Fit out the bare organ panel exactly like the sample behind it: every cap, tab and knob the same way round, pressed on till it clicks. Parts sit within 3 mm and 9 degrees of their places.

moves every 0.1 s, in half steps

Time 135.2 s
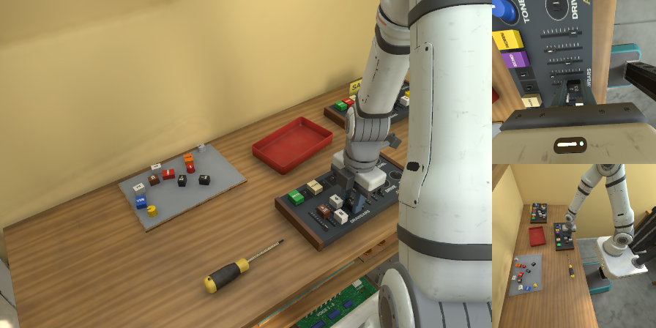C541 R553663395500600500555500417025e553518358

hold
hold
R500504500500500500510
R500504500500500500508
hold
hold
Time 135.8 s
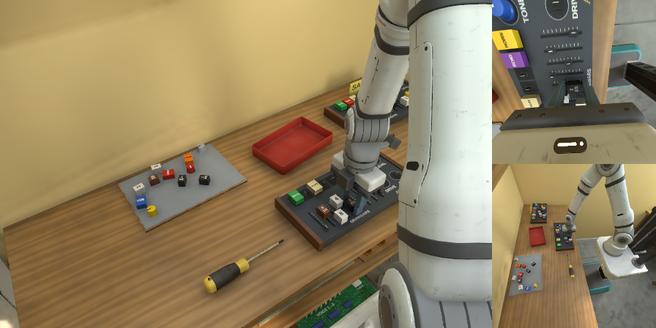C541 R553663395500600500555500417033e553518358

hold
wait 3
R500488500
R500476500
R500468500
R496468499500498500500
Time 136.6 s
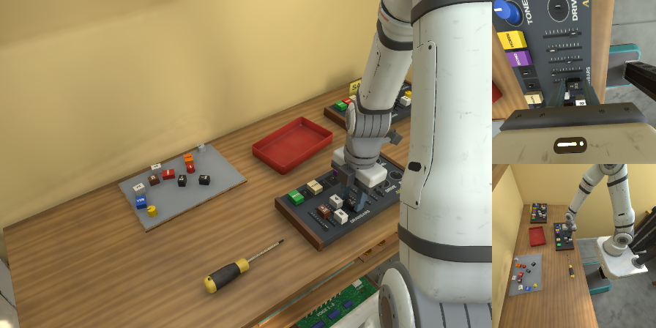C541 R553660395500600500555500417033e553516355

R474478504500490500500
R447490510500480500500
R415498515500468500500
R392500520500460500500
R380500520500456500500
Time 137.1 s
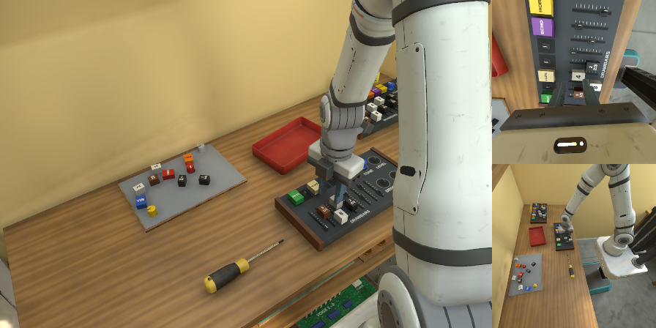C541 R538657398500600500571500429033e544515354

R376500521500456500500
R378500521500456502500
R378498521500454502500
R378498521498454502500
R376498521500454500500
